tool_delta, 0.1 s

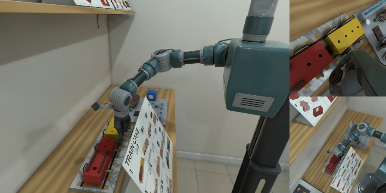R -98 525 646, 12 92 -38, -16 39 91, 26, tips 15 19 124, 15 74 125, 7 45 63, -10 43 56, -22 42 51. Base. Camera 615, 1 43 90, 100 -3 0

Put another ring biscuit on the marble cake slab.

R500497529504509517485t501511499i501489498m500499501r500500500l501499501 B500500500
